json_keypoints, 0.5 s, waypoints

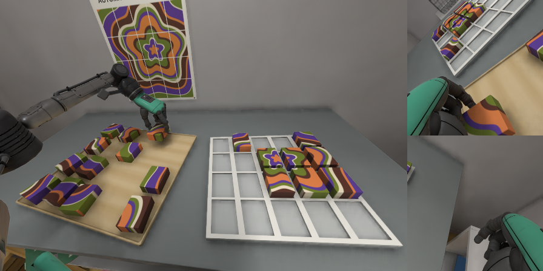R 450 -379 226, 0 1 -100, 100 0 0, 40, tips 15 9 124, 15 84 125, 6 44 74, -9 40 66, -21 39 60. L 534 412 72, -1 0 -100, -14 99 0, 33, tips 15 -13 124, 15 -79 125, 6 -44 67, -10 -40 60, -21 -39 54. Base. Head 24 26. Camera 173 38 383, 72 36 -59, 40 -91 -8
{"right": {"points": [450.2, -380.0, 345.6, 420.4, -379.3, 225.6, 480.4, -379.5, 225.7], "thumb": [15.2, 8.8, 124.5], "index": [14.7, 84.2, 125.3], "middle": [6.2, 43.5, 74.1], "ring": [-9.5, 40.4, 65.9], "little": [-21.3, 39.3, 59.5]}, "left": {"points": [535.4, 412.8, 192.1, 530.7, 438.6, 72.0, 538.1, 386.0, 72.2], "thumb": [15.2, -13.2, 124.4], "index": [14.7, -78.9, 125.3], "middle": [6.3, -43.8, 67.3], "ring": [-9.6, -39.8, 59.7], "little": [-20.9, -39.2, 54.4]}, "base": [0.0, 0.0, 0.000], "head": [0.418, 0.454]}

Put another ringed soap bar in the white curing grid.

{"right": {"points": [450.0, -380.3, 345.5, 420.5, -379.5, 225.5, 480.0, -379.7, 225.6], "thumb": [15.2, 9.1, 124.5], "index": [14.7, 84.1, 125.3], "middle": [6.2, 43.5, 74.4], "ring": [-9.5, 40.4, 65.4], "little": [-21.2, 39.3, 59.6]}, "left": {"points": [566.2, 290.8, 221.1, 561.1, 309.3, 101.1, 568.9, 272.1, 101.1], "thumb": [16.1, -28.4, 122.5], "index": [16.1, -64.7, 123.3], "middle": [6.3, -43.8, 63.8], "ring": [-10.1, -41.1, 57.0], "little": [-21.1, -40.2, 52.0]}}
